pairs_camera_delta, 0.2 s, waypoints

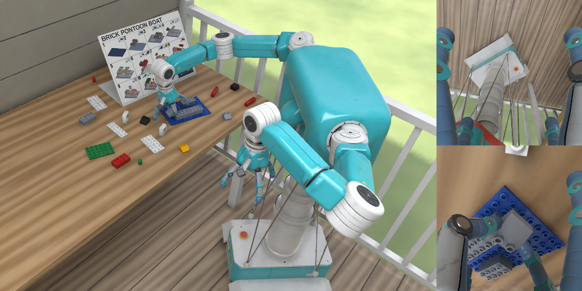R -192 -141 1705, 6 64 76, -52 -63 58, 25, tips 0 -18 122, 75 0 122, 0 20 122, -75 0 122. L 81 92 1133, -10 72 68, -94 16 -30, 126, tips 0 73 123, 73 0 123, 0 -73 123, -73 0 123. Base. Camera 1134, 10 -72 -68

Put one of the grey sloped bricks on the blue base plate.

R: position x=+0 y=+3 z=+4 rotation rx=+0.1 ry=-0.3 rz=-0.4 grip=-15 thumb thumb_x=+0 thumb_y=+26 thumb_z=-16 index index_x=+0 index_y=+0 index_z=+0 middle middle_x=+0 middle_y=-36 middle_z=-27 ring ring_x=+0 ring_y=+0 ring_z=+0 | L: position x=+0 y=+0 z=+0 | base forward=+0 left=+0 turn_left=+0.0
